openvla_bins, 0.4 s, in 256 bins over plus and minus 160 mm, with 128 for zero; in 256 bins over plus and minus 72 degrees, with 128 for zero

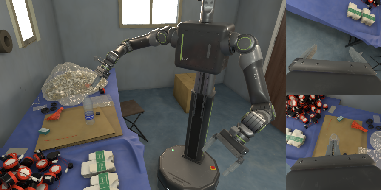R -310 -63 1220, -56 83 -2, -58 -37 73, 2. L 285 260 765, -61 76 22, -42 -55 72, 110. Camera 786, 0 -89 -46

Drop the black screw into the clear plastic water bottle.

104 141 117 128 128 128 0 128 128 128 128 128 128 255
